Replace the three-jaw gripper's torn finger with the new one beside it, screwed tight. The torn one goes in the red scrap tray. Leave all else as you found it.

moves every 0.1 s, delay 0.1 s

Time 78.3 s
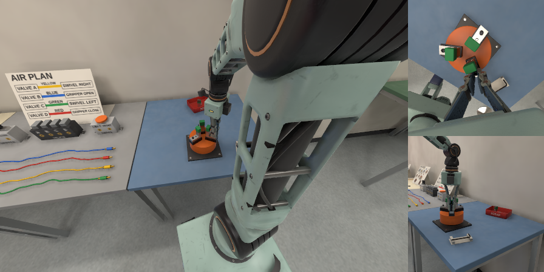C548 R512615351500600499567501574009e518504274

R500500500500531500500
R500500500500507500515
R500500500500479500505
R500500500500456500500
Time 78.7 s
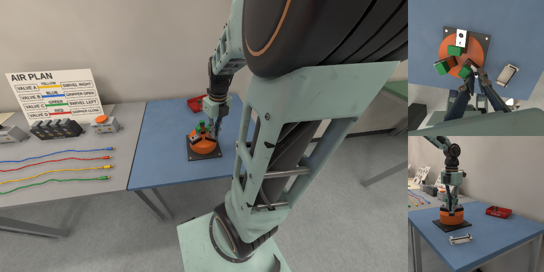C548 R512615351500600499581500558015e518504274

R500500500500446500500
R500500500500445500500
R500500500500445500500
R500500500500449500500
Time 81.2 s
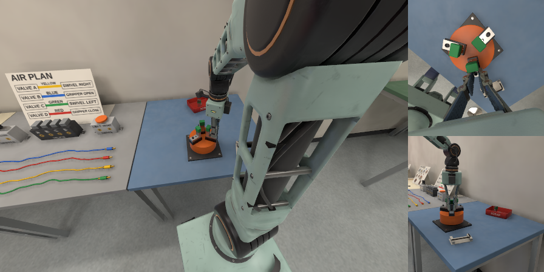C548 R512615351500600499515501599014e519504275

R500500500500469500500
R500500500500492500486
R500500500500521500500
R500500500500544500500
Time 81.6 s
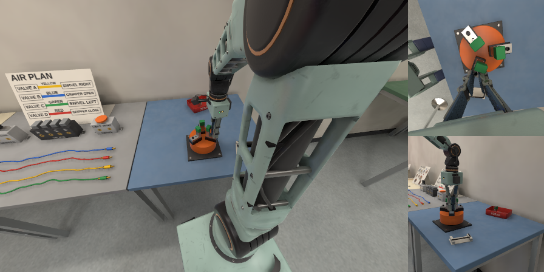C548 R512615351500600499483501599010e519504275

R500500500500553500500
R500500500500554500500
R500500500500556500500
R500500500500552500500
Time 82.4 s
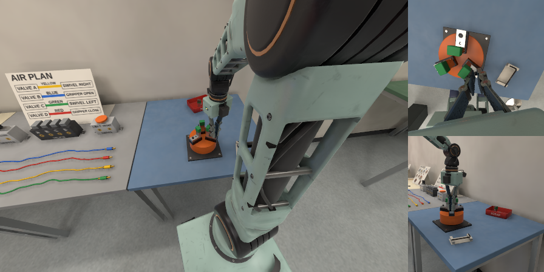C548 R512615351500600500584501555009e519504274

R500500500500447500500
R500500500500445500500
R500500500500444500500
R500500500500449500500
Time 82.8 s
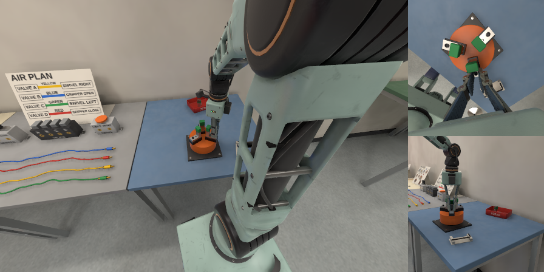C548 R512615351499600499525501597014e519504274

R500500500500469500500
R500500500500492500486
R500500500500522500500
R500500500500544500500
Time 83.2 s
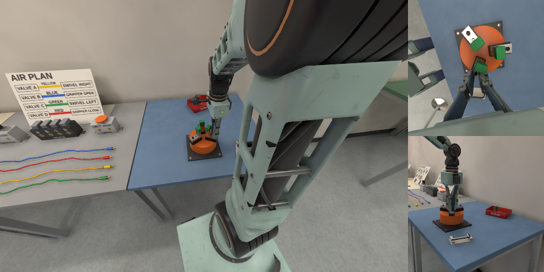C548 R512615351500600499483501599009e519504275

R500500500500552499500
R500500500500555499500
R500500500500555500500
R500500500500550500500
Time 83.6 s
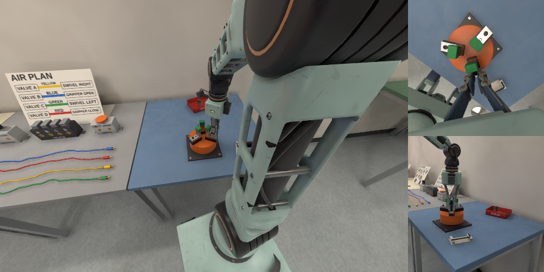C548 R512615351500600499559501581008e519504275

R500499500500532500500
R500499500500507500514
R500499500500478500505
R500499500500456500500
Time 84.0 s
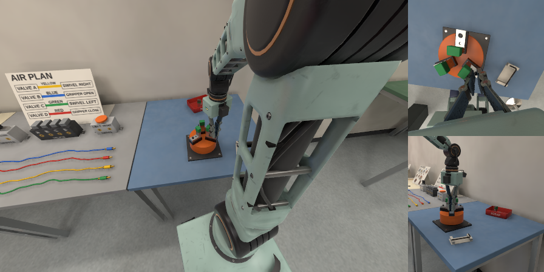C548 R512615351500600499581501559008e519504275

R500499500500448500500
R500499500500446500500
R500500500500445500500
R500501500500449500500
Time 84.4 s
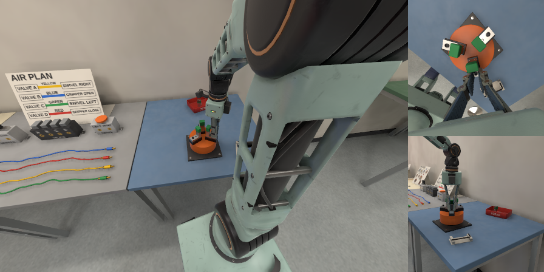C548 R512615351500600499516501599014e519504275

R500501500500467500500
R500500500500493500486
R500500500500522500500
R500500500500544500500
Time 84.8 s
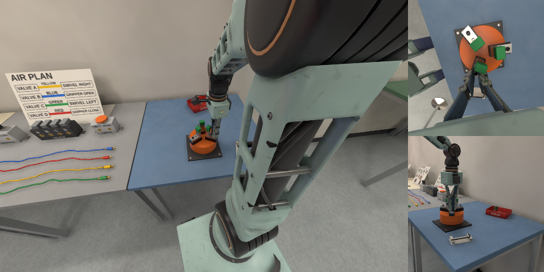C548 R512615351500600499478501598010e519504275

R500500500500554500500
R500500500500554500500
R500500500500554500500
R500499500500550500500
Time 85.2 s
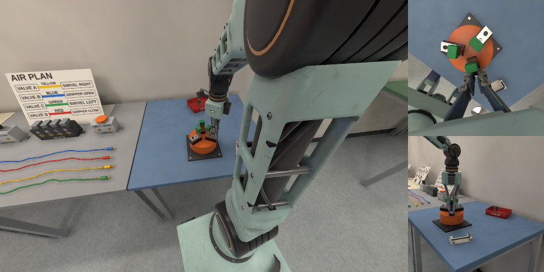C548 R512615351500600499550501586009e519504275

R500499500500531500500
R500499500500507500514
R500499500500479500505
R500499500500456500500
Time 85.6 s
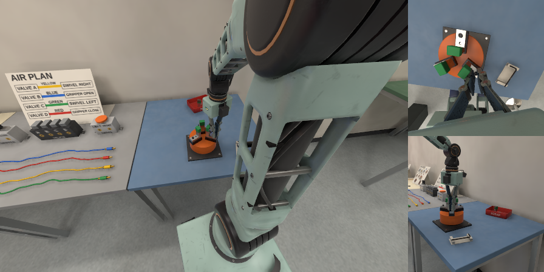C548 R512615351500600499581501558012e519504275

R500500500500446500500
R500500500500446500500
R500500500500445500500
R500500500500449500500
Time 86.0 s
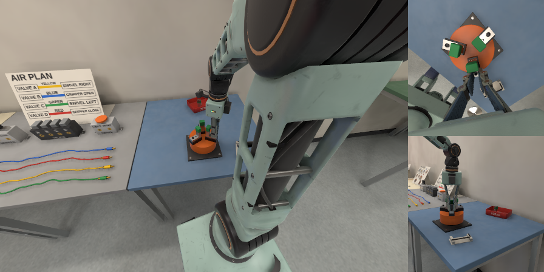C548 R512615351500600499515501599014e519504275

R500500500500468500500
R500501500500492500486
R500501500500522500500
R500500500500544500500
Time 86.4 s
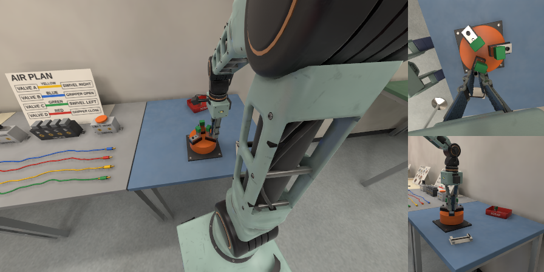C548 R512615351500600499478501598013e519504275

R500500500500554500500
R500500500500555500500
R500499500500555500500
R500499500500550500500
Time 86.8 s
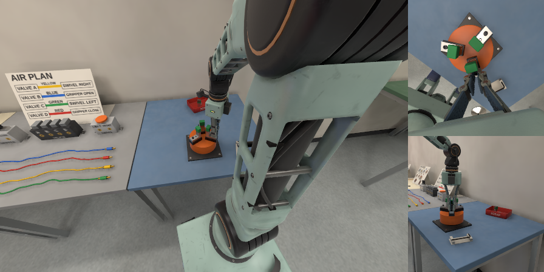C548 R512615351500600499550501586009e519504275

R500499500500531500500
R500499500500507500514
R500499500500479500505
R500499500500456500500
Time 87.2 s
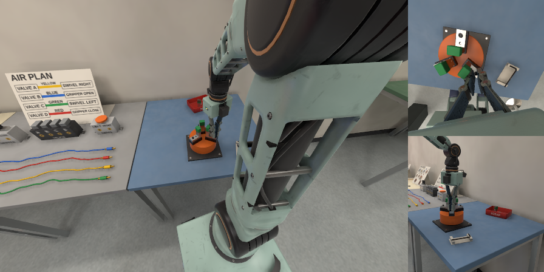C548 R512615351500600499584501555009e519504275

R500500500500447500500
R500501500500445500500
R500501500500445500500
R500500500500449500500
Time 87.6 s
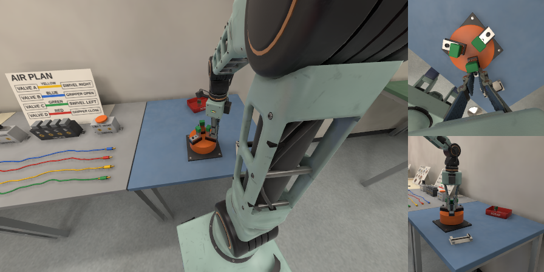C548 R512615351500600499525501597014e519504275

R500500500500468500500
hold
hold
R500500500501500500500
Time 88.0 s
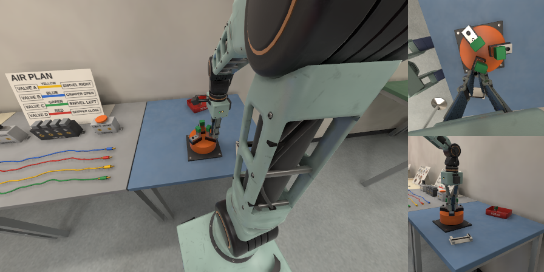C548 R512615351500600499477501597014e519504275

hold
R500499499500500500500
hold
R500500500
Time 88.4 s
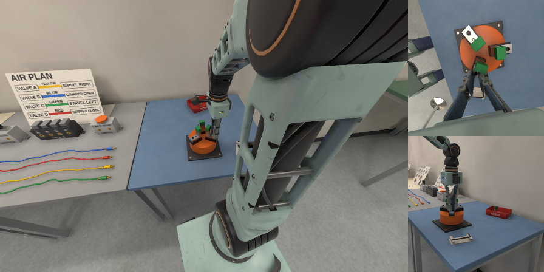C548 R512615351500600500477500597014e519504274

hold
R500500500500504500486
R500500500500523500500
R500500500500544500500
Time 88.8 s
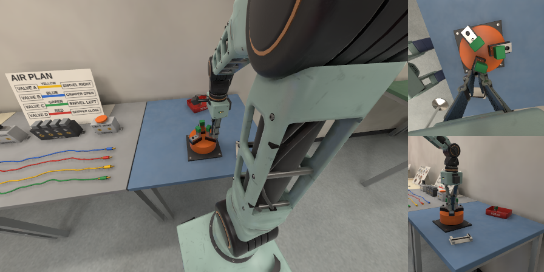C548 R512615351500600500492500600009e519504274

R500500500500552500500
R500500500500555500500
R500500500500554500500
R500500500500551500500
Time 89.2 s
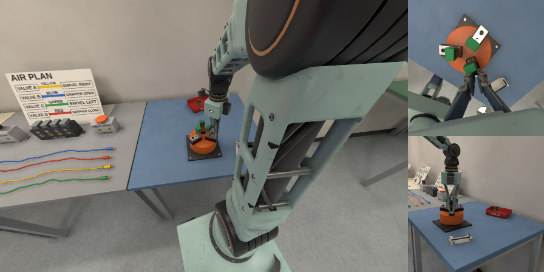C548 R512615351500600500559500581009e519504274

R500500500500532500500
R500500500500507500514
R500500500500478500505
R500500500500456500500
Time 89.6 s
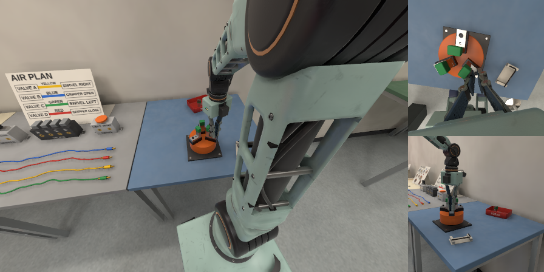C548 R512615351500600500581500558013e519504274

R500500500500447500500
R500500500500445500500
R500500500500444500500
R500500500500449500500
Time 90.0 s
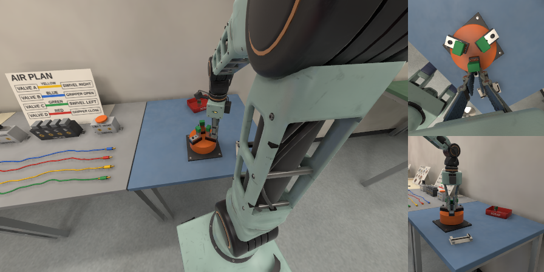C548 R512615351500600500514500599014e519504274

R500500500500469500500
R500500500500493500486
R500500500500522500500
R500500500500544500500
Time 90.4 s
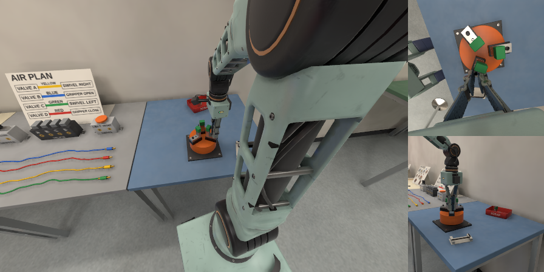C548 R512615351500600500484500599009e519504274

R500500500500553500500
R500500500500555500500
R500500500500554500500
R500500500500551500500
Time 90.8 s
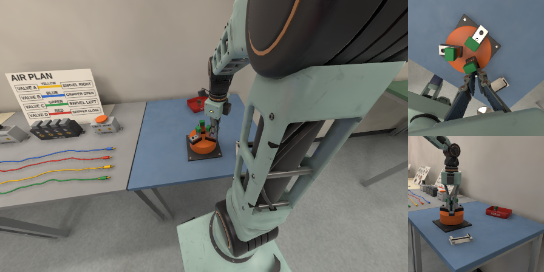C548 R512615351500600500559500581008e519504274

R500500500500531500500
R500500500500507500514
R500499500500479500505
R500499500500456500500
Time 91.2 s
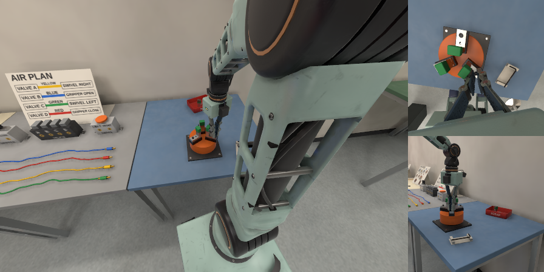C548 R512615351500600500576500565008e519504274

R500500500500447500500
R500500500500446500500
R500500500500446500500
R500500500500449500500
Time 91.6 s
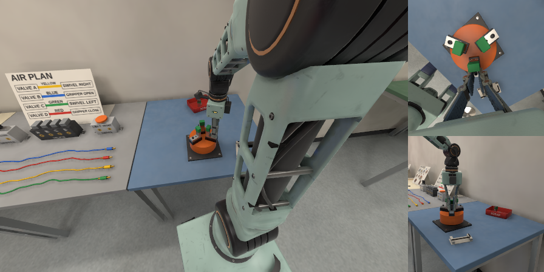C548 R512615351500600500504500600013e519504274

R500500500500469500500
R500500500500493500487
R500500500500521500500
R500500500500544500500
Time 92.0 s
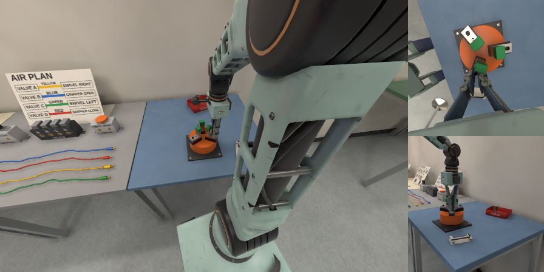C548 R512615351500600499491501600009e519504275

R500500500500554500500
R500500500500555500500
R500499500500554500500
R500499500500552500500
